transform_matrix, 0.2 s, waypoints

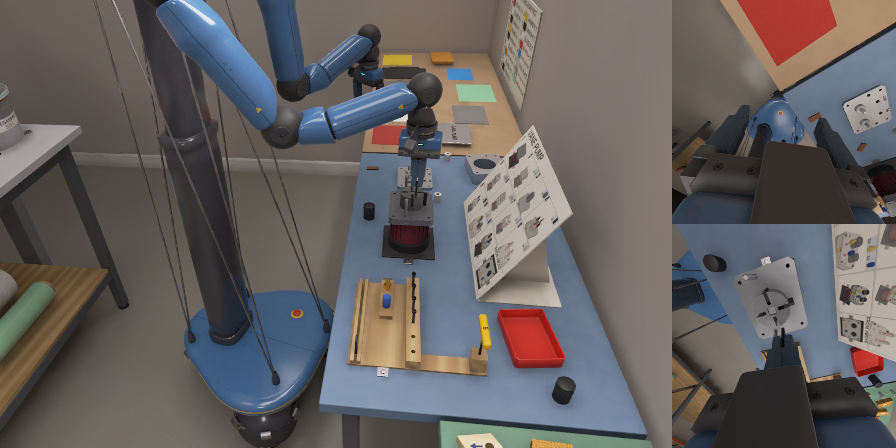R 538 -2 1043, 0 0 -100, 99 14 0, 4. L 239 517 1002, 0 0 -100, 88 -47 0, 94. Base. Camera 742 -1010 1650, -31 75 -59, 93 37 -3
right matrix: -0.140 0.990 0.002 0.538 0.990 0.140 0.000 -0.002 -0.001 0.002 -1.000 1.043; gripper: 0.004
left matrix: 0.470 0.883 -0.001 0.239 0.883 -0.470 -0.001 0.517 -0.001 0.000 -1.000 1.002; gripper: 0.094
base: 0.000 0.000 0.000

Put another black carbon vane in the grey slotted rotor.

right matrix: -0.268 0.963 0.002 0.529 0.963 0.268 0.000 0.007 -0.001 0.002 -1.000 1.042; gripper: 0.006
left matrix: 0.470 0.883 0.000 0.239 0.883 -0.470 -0.001 0.516 -0.001 0.000 -1.000 1.003
